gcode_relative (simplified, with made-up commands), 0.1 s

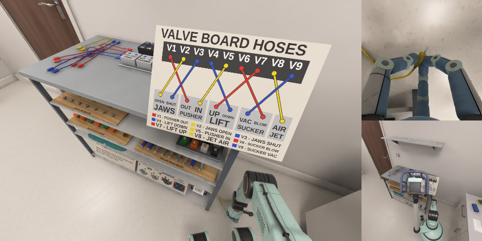R 296 -161 75, -15 -2 -99, -58 81 7, 6, tips 0 -15 146, 6 6 144, -5 7 144. Base. Camera 102 202 1264, 67 -7 -74, -10 -99 0

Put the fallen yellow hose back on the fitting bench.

G91 G1 X1.2 Y-13.4 Z17.7 A-0.3 B1.1 C-1.2 S0.0
